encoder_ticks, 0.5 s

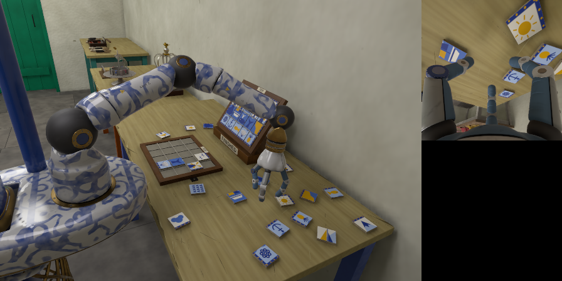R joints -21 69 -58 75 49 70 43, 583 -117 68, -15 -10 -98, 16 -98 8, 71, tips 0 -44 147, 38 22 147, -37 22 146. Torso joints 584. Base. Camera 91 -673 626, 40 79 -47, 90 -43 4
1806,2836,1389,2904,2603,2841,2542,71,0,-44,147,38,22,147,-37,22,146,584,0,0,2048

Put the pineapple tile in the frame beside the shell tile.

2038,2947,1403,2567,2623,2954,2729,72,0,-44,147,38,22,147,-37,22,146,584,0,0,2048
